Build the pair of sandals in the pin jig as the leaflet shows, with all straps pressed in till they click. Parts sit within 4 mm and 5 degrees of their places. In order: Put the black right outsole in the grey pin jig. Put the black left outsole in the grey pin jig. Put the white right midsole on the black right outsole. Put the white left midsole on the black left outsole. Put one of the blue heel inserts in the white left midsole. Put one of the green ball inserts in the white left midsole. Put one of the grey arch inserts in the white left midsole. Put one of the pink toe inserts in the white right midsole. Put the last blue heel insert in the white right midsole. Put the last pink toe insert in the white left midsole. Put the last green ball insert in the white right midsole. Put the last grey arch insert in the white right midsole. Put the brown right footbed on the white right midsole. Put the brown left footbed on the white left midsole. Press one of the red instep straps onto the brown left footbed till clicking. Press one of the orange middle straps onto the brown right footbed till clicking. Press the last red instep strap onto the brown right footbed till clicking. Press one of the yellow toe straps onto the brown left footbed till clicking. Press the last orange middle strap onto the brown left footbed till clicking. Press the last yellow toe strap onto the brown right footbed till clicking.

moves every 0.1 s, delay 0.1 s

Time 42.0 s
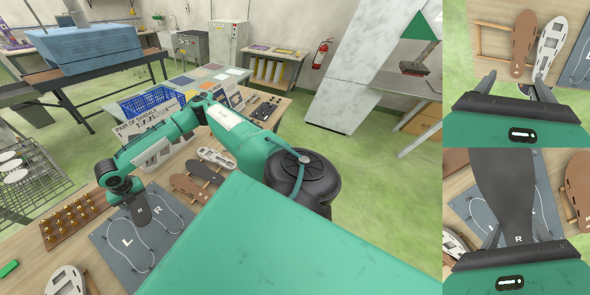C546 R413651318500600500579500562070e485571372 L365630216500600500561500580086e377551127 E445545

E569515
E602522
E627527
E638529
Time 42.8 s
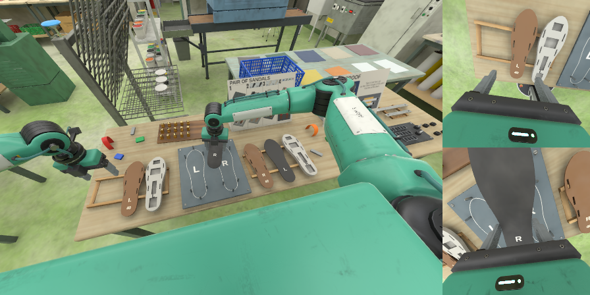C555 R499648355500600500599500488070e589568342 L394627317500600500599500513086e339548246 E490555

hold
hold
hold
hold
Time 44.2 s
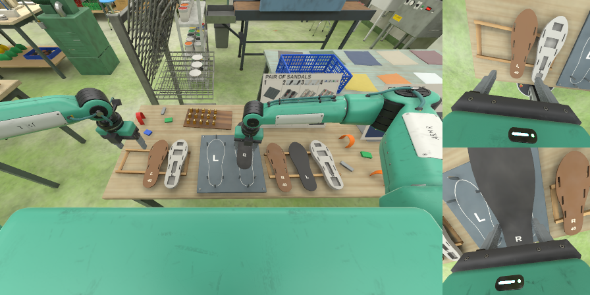C557 R527648342500600500600500491070e615567321 L409626334500600500600500497086e343548273 E500557

R507529489500495500500
R502520496
R501509499
R501502499
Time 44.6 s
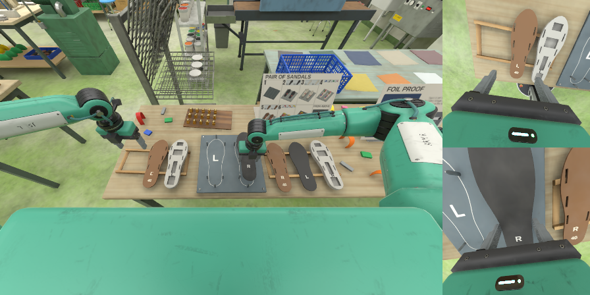C557 R531661336500600500600500500070e617573319 L409626334500600500600500497086e343548273 E500557

hold
hold
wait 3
R499499499500500499500
R499500498
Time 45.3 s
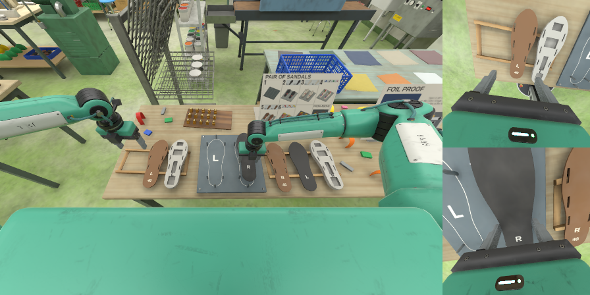C557 R531661336500600500600500500070e617573319 L409626334500600500600500497086e343548273 E500557

R498502497501500498500
R499503497
R499504498
R501505499
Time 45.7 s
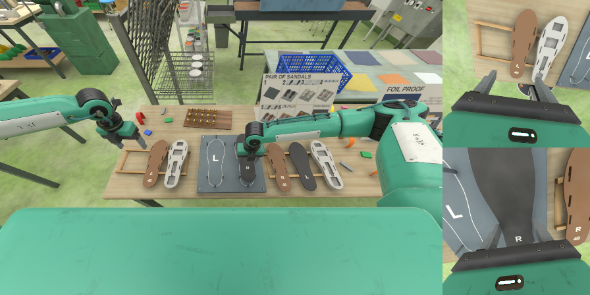C557 R530662336502600500600498500070e615574320 L409626334500600500600500497086e343548273 E500557

R501507499
R501509499
R501512499
R501514499
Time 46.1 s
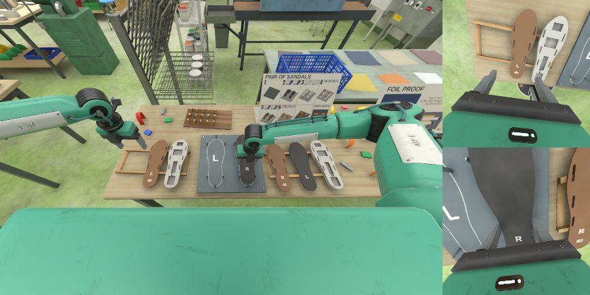C557 R530666336502600500600498500070e614576320 L409626334500600500600500497086e343548273 E500557

R501514499
R501511499e495504502
R500507499
R500504499
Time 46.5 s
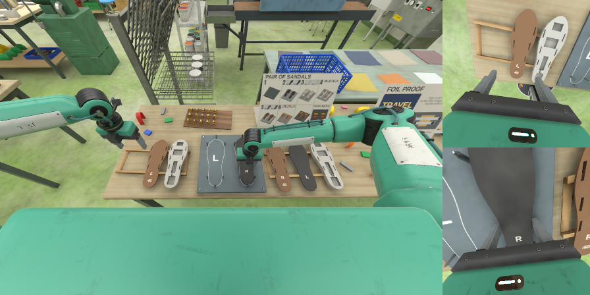C557 R530672336502600500600498500070e613579320 L409626334500600500600500497086e343548273 E500557

R501502499
R501500499500500500500
hold
hold
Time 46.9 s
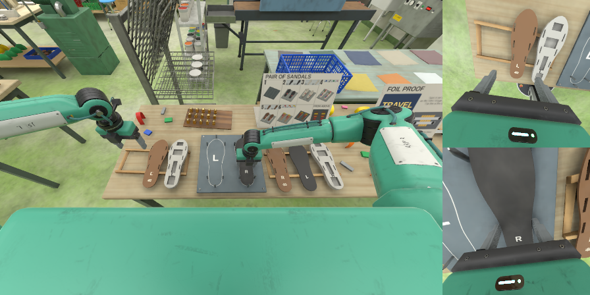C557 R530673336502600500600498500070e613579320 L409626334500600500600500497086e343548273 E500557

R501500500500500500514
hold
hold
hold
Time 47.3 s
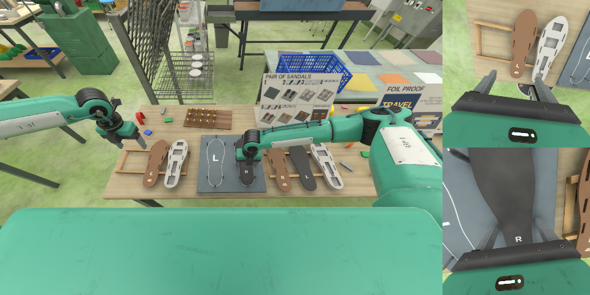C557 R530673336502600500600498500084e613579320 L409626334500600500600500497086e343548273 E500557

R501493499
R501482499
R501472499
R502466498
R514466497500499500503
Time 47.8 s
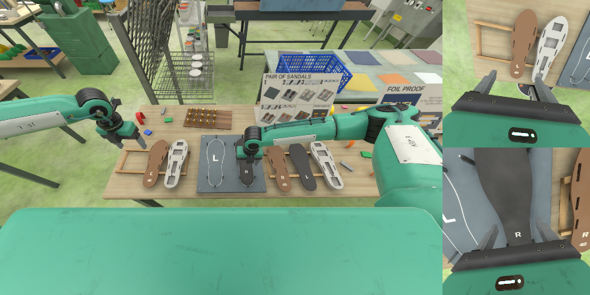C557 R530667336502600500600498500084e614576320 L409626334500600500600500497086e343548273 E500557

R533470496e530477483
R551477494e544476470
R564484492e549480459
R568490492500499501500e550485450
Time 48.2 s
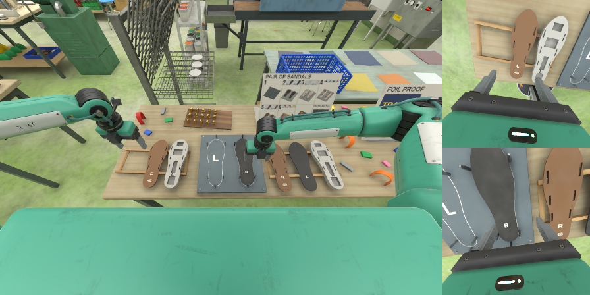C557 R543654335502600500600498501087e627567312 L409626334500600500600500497086e343548273 E500557

R571493492e548486444
R571496491500499500500
R570498492500499500500
R568502492
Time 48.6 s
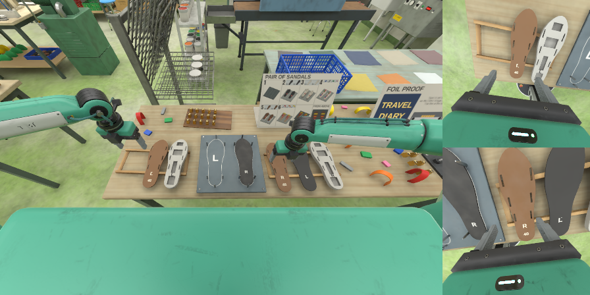C557 R571651332501600501600499502087e647561289 L409626334500600500600500497086e343548273 E500557

R564506493500499500500
R553512494
R537519496
R520522497500500500500e501501497
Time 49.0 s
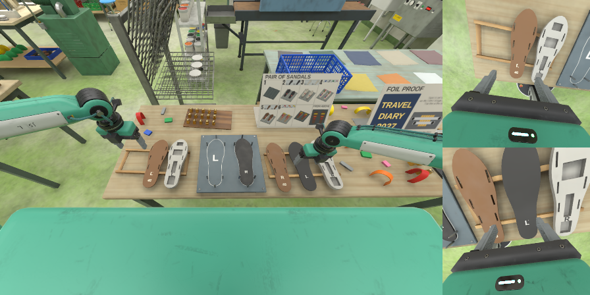C557 R598654329500600500600500504087e656560268 L409626334500600500600500497086e343548273 E500557

R508519499
R501511500
R499505499
hold
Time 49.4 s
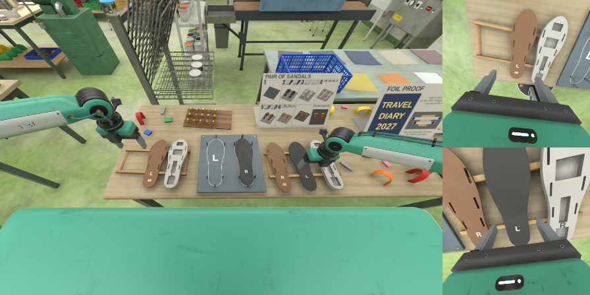C557 R603662329500600500600500504087e657560267 L409626334500600500600500497086e343548273 E500557

hold
hold
hold
R499499499
R498499499
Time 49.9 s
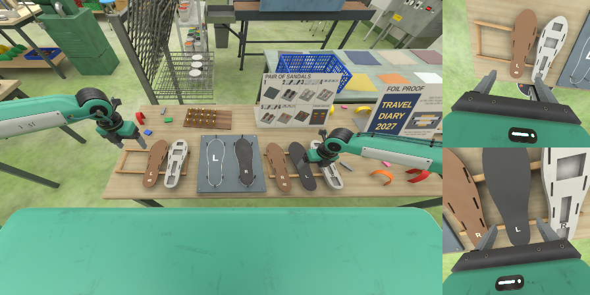C557 R603662329500600500600500504087e657561267 L409626334500600500600500497086e343548273 E500557

hold
hold
hold
R499507498
R499514498
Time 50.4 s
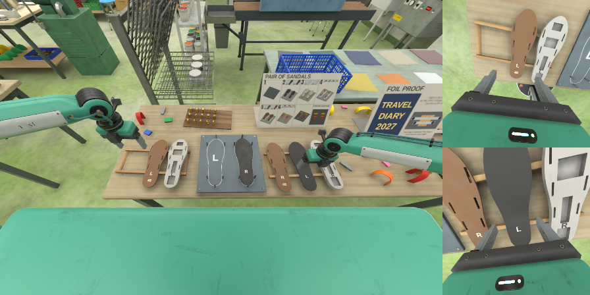C557 R603662329500600500600500504087e657561268 L409626334500600500600500497086e343548273 E500557

R499519498
R499519499
R499515499
R500509499500500500500
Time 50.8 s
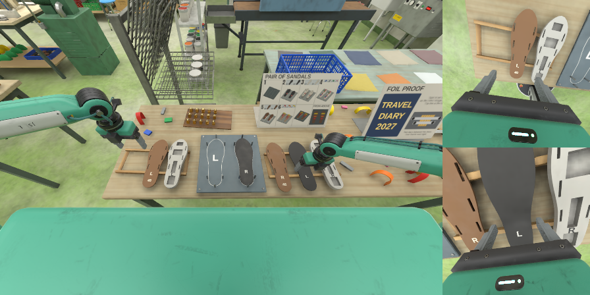C557 R602669328500600500600500504087e655563271 L409626334500600500600500497086e343548273 E500557

R500504499
hold
hold
R499499499500500500476
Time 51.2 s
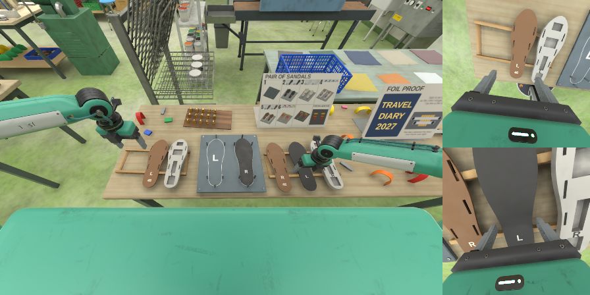C557 R602672328500600500600500504087e655564272 L409626334500600500600500497086e343548273 E500557

hold
R500499499
hold
hold
hold
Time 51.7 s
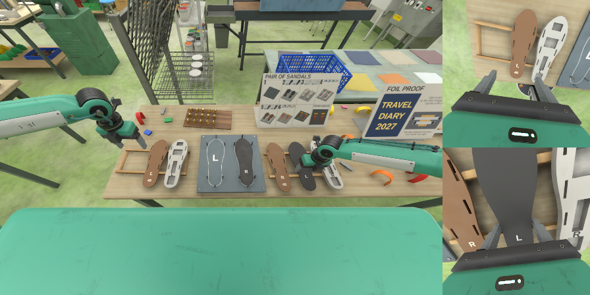C557 R602672328500600500600500504070e655564272 L409626334500600500600500497086e343548273 E500557

R499489499500500500504
R495480499
R481473500
R465473501e494495517
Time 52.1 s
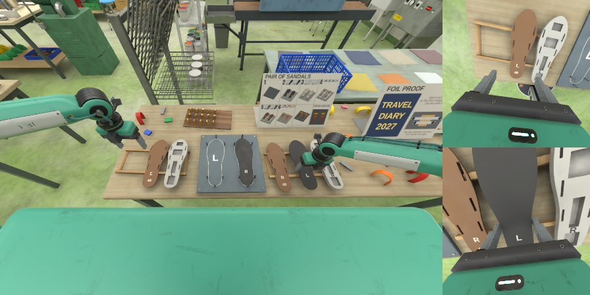C557 R601667328500600500600500504070e655563271 L409626334500600500600500497086e343548273 E500557

R448476503e487497533
R437482504
R433488504500501500500
R431490503
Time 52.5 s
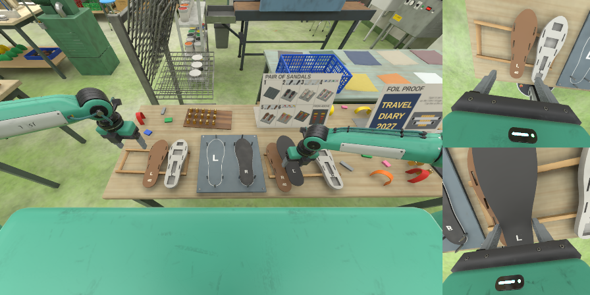C557 R579659330501600500600499504070e651563282 L409626334500600500600500497086e343548273 E500557

R431491503e462508554
R431492503e457507553
R431493503e453509550
R432493503500501501500e449509546
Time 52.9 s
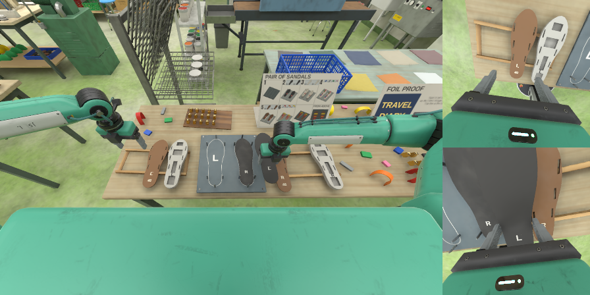C557 R550656331501600500600499503070e635566304 L409626334500600500600500497086e343548273 E500557

R432493503e444508543
R433492503
R432494503
R433496503
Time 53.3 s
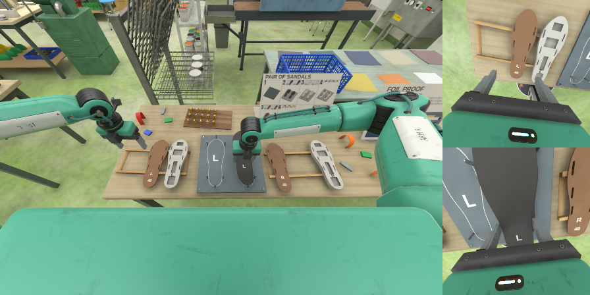C557 R521653333500600499600500502070e612570322 L409626334500600500600500497086e343548273 E500557

R437500503501501500500e439510523
R444506502e446511516
R459514501e458513509
R476520501e474514503
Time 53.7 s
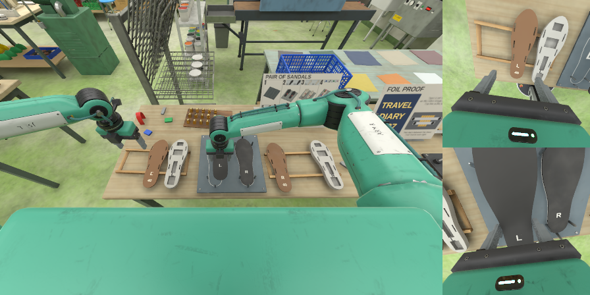C557 R495655334501600500600499501070e588575332 L409626334500600500600500497086e343548273 E500557

R492519500e487511500
R499515499500500501500
R502507500
hold
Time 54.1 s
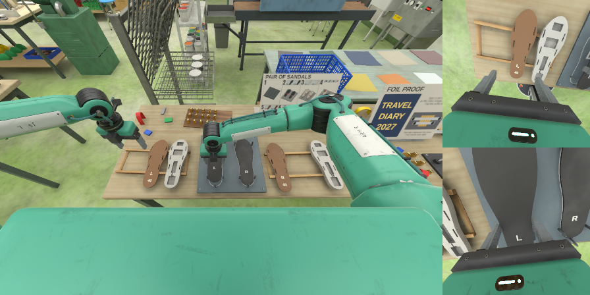C557 R491662334500600500600500501070e580579333 L410626334500600500600500497086e343548273 E500557

R501499499
hold
R501499499
hold
R502499499
hold
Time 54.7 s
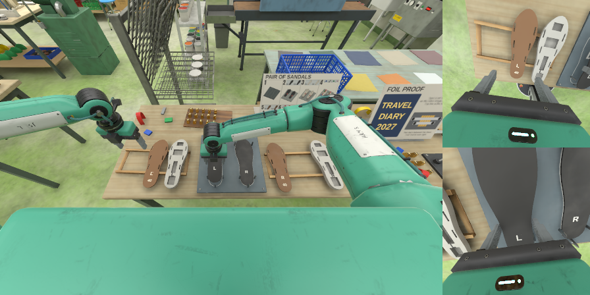C557 R491662334500600500600500501070e580580333 L409626334500600500600500497086e343548273 E500557

R502499499
hold
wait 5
R501500499
R501501500
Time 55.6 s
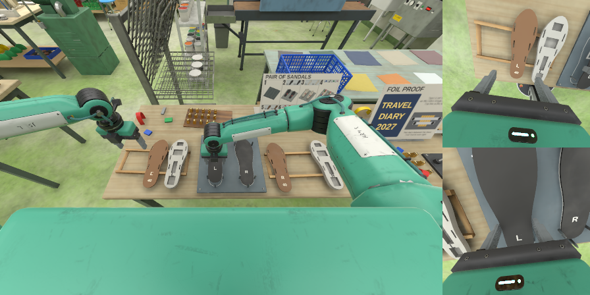C557 R491663334500600500600500501070e581580332 L409626334500600500600500497086e343548273 E500557

R501501499
R501502499
R501505499
R501509499
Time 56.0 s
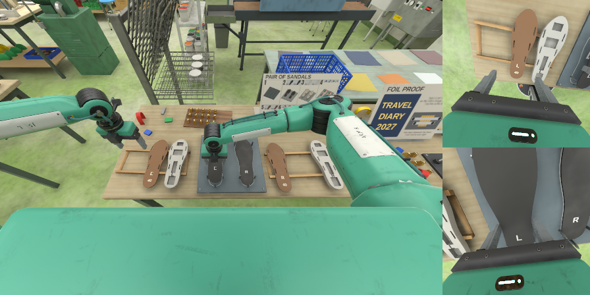C557 R491664335500600500600500501070e581581332 L409626334500600500600500497086e343548273 E500557

R501512499
R501514500501500500500
R501513500
R501511499
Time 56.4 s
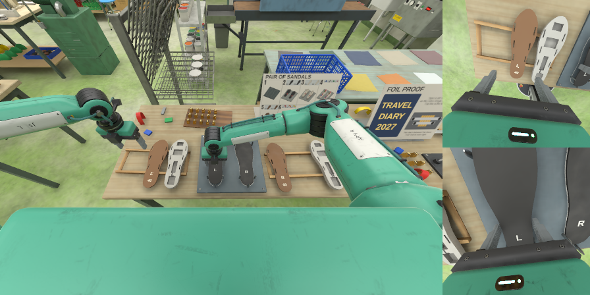C557 R491669335500600500600500501070e580584332 L409626334500600500600500497086e343548273 E500557

R501508499
R501505499
hold
hold
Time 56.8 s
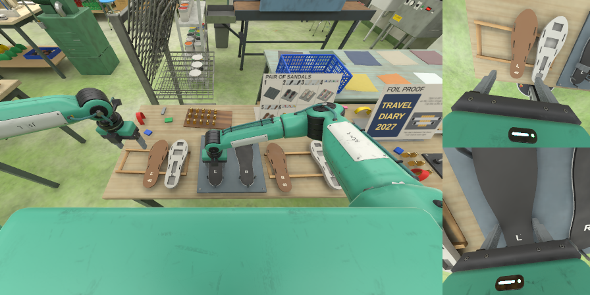C557 R491673335500600500600500501070e579586331 L409626334500600500600500497086e343548273 E500557

hold
R501499499500500500514
hold
hold
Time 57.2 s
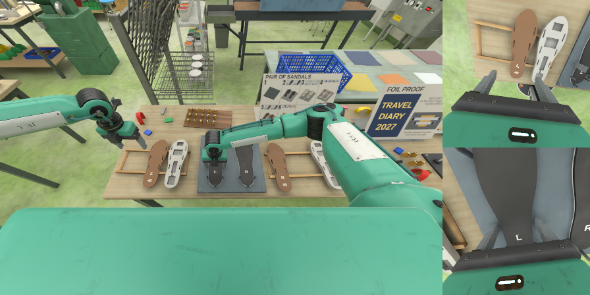C557 R491673335500600500600500501084e579586331 L409626334500600500600500497086e343548273 E500557

hold
R501494499
R501484499
R502473499e503482505
R503466500
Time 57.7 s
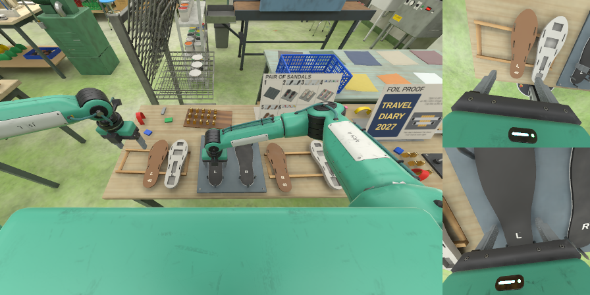C557 R491670334500600500600500501084e580585331 L409626334500600500600500497086e343548273 E500557

R513466499500500500503
R529470498
R547477497
R561484497e557482484
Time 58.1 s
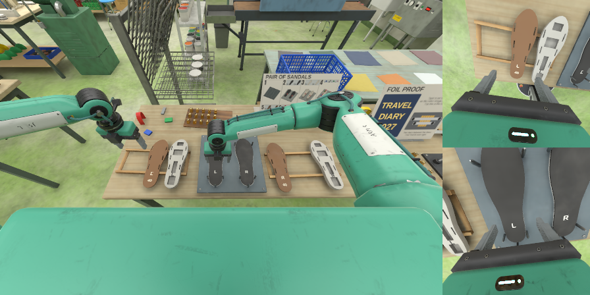C557 R497657334500600500600500501087e587576332 L410626334500600500600500497086e344548273 E500557

R568490497
R569494496
R570496496500499500500e561486465
R569497496
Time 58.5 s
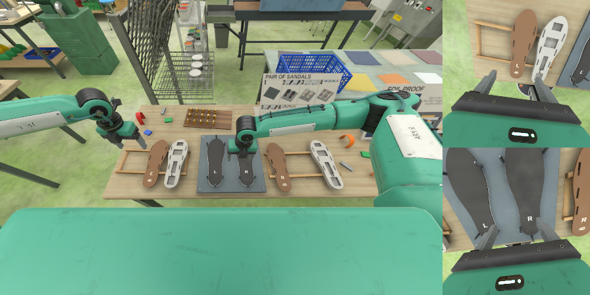C557 R524652333500600500600500501087e612570322 L409626334500600500600500497086e343548273 E500557

R570497496
R569497496
R569497497e545487450
R570497497e540486448
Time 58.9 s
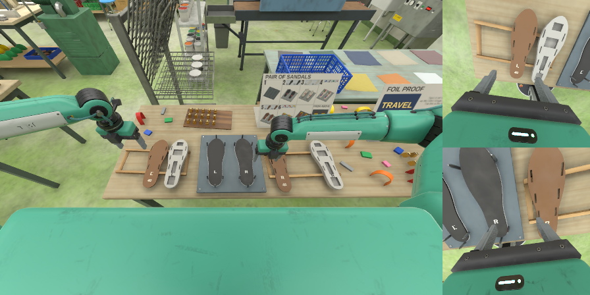C557 R552651332499600500600501502087e636565303 L409626334500600500600500497086e343548273 E500557

R569497496e535490446
R569497497500499499500e530490447
R570497497
R570497497
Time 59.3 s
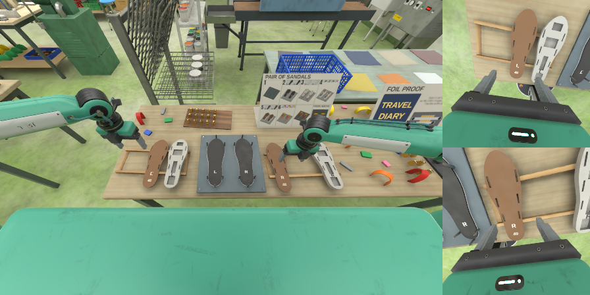C557 R581650331500600500600500503087e652560280 L409626334500600500600500497086e343548273 E500557

R569498496
R568500496
R566503497
R562507497
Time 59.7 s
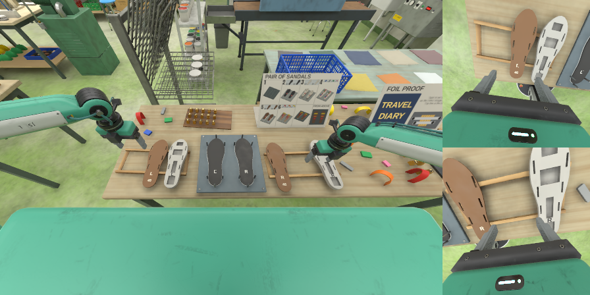C557 R611649330500600500600500503087e659558259 L409626334500600500600500497086e343548273 E500557

R549513498
R535520498
R517521499
R506517499
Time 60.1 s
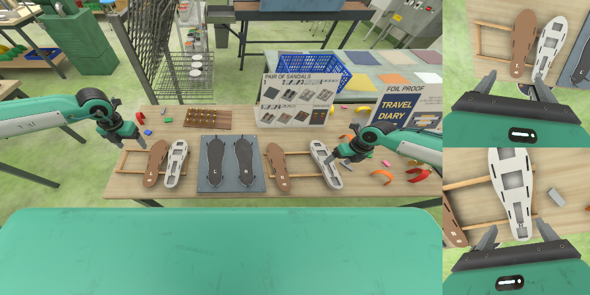C557 R632655330500600500600500503087e660558251 L409626335500600500600500497086e343548273 E500557

R500511499
R499504499501499500500
hold
R500499499500500500500
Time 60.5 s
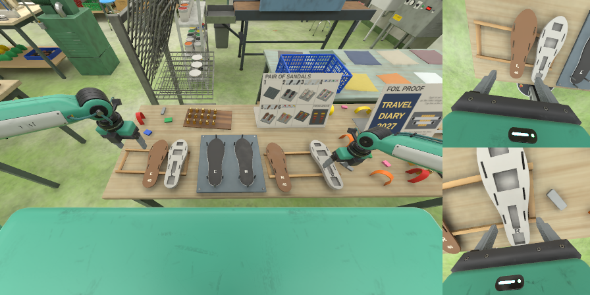C557 R634661330500600500600500504087e660559253 L409626334500600500600500497086e343548273 E500557

hold
hold
hold
hold
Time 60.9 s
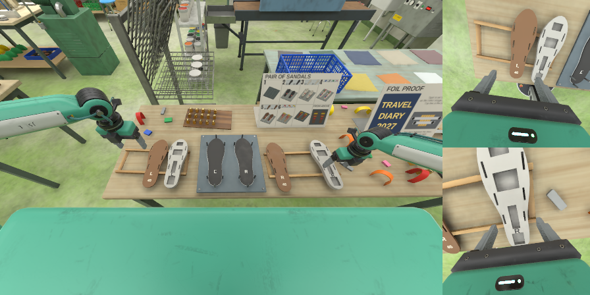C557 R634661330500600500600500504087e660559253 L409626334500600500600500497086e343548273 E500557

R498499498
hold
R499499499
hold
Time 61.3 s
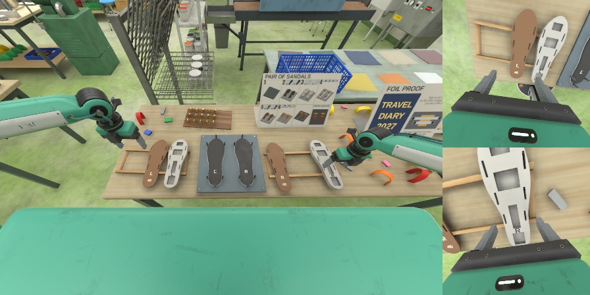C557 R633661329500600500600500504087e660559253 L409626334500600500600500497086e343548273 E500557

hold
R498506499e500497507
R498514498e498500511
R498518499
R498519499
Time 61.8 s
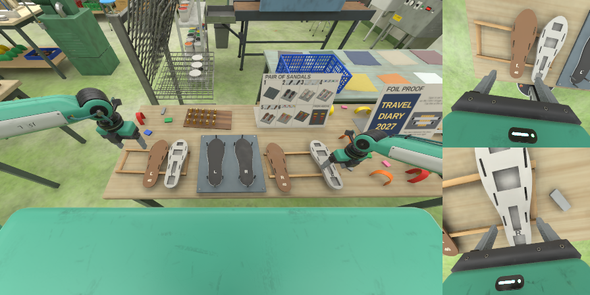C557 R633665329500600500600500504087e660559255 L409626335500600500600500497086e343548273 E500557

R499515499
R500510499
hold
hold
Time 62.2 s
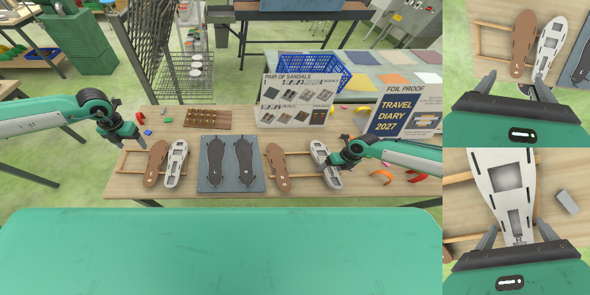C557 R633671329500600500600500504087e659560258 L409626334500600500600500497086e343548273 E500557

hold
R500499499500500500475
hold
hold
R499499499
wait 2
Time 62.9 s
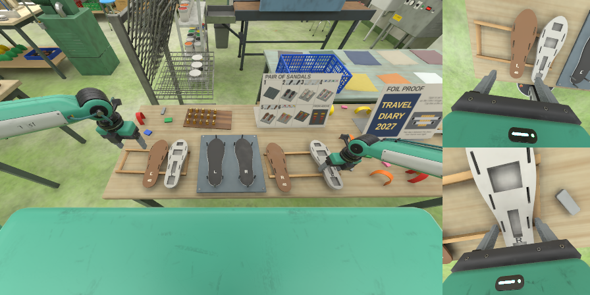C557 R633671329500600500600500504070e659560258 L409626334500600500600500497086e343548273 E500557

hold
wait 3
R499489499
R495479499
R479472500
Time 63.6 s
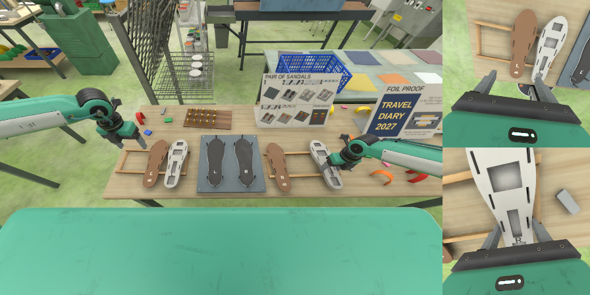C557 R632669329500600500600500504068e659560257 L409626334500600500600500497086e343548273 E500557

R460472502
R443476503
R434481504e493499531
R430487503500501500500
